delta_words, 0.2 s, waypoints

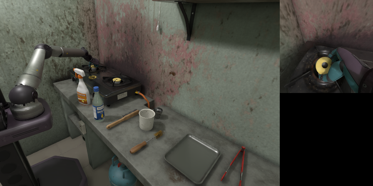R -440 493 1457, -29 87 41, 82 1 57, 38, tips 15 8 125, 15 79 125, 6 44 66, -10 40 59, -21 39 53. Base. Camera 636, 1 47 88, 100 -3 0

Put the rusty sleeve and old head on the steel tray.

R up 54 near 1 tipaway 0 close 15t501523498i503480497m500500497r500501499l500501499 B500500500
